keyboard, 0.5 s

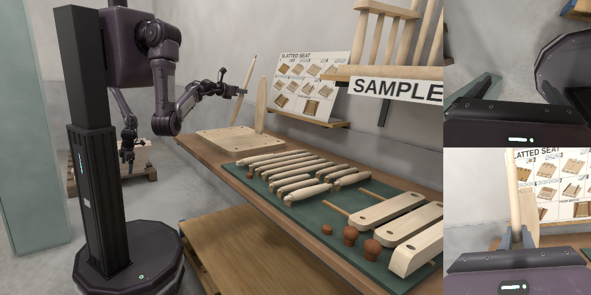R 116 132 1299, 84 11 53, 53 4 -85, 19. L -535 588 1331, -19 97 13, 58 22 -79, 110. Base. Camera 1162, 1 32 95, 100 -3 0

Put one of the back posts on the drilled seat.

R> a14 f11 w105 i7 q1 l14 x18
